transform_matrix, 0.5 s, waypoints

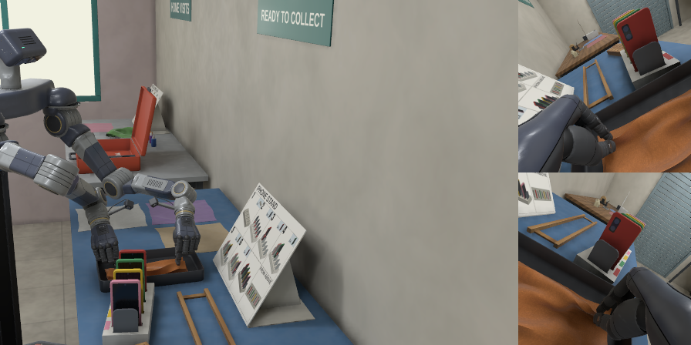R 456 -171 42, 28 -13 -95, 49 -83 25, 0, tips 16 38 125, 17 51 126, 6 45 63, -10 43 56, -22 42 51. L 618 -74 43, -2 -30 -95, -50 83 -25, 0, tips 16 -38 125, 17 -51 126, 6 -45 63, -10 -43 56, -22 -42 51. Base. Camera 1176 -1644 820, -19 94 -28, 98 21 4
right matrix: 0.825 0.494 0.276 0.456 0.540 -0.832 -0.126 -0.171 0.168 0.253 -0.953 0.042; gripper: 0.000; thumb: 0.016 0.038 0.125; index: 0.017 0.051 0.126; middle: 0.006 0.045 0.063; ring: -0.010 0.043 0.056; little: -0.022 0.042 0.051
left matrix: -0.868 -0.496 -0.023 0.618 -0.467 0.832 -0.300 -0.074 0.167 -0.250 -0.954 0.043; gripper: 0.000; thumb: 0.016 -0.038 0.125; index: 0.017 -0.051 0.126; middle: 0.006 -0.045 0.063; ring: -0.010 -0.043 0.056; little: -0.022 -0.042 0.051
base: 0.000 0.000 0.000

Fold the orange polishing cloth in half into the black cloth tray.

right matrix: 0.825 0.495 0.274 0.458 0.542 -0.830 -0.130 -0.175 0.163 0.256 -0.953 0.031; thumb: 0.020 0.074 0.106; index: 0.024 0.016 0.105; ring: -0.011 0.042 0.056; little: -0.021 0.041 0.051
left matrix: -0.871 -0.492 -0.015 0.620 -0.464 0.831 -0.306 -0.078 0.163 -0.260 -0.952 0.033; thumb: 0.020 -0.075 0.106; index: 0.024 -0.016 0.105; middle: 0.006 -0.044 0.064; ring: -0.011 -0.042 0.056; little: -0.021 -0.041 0.051
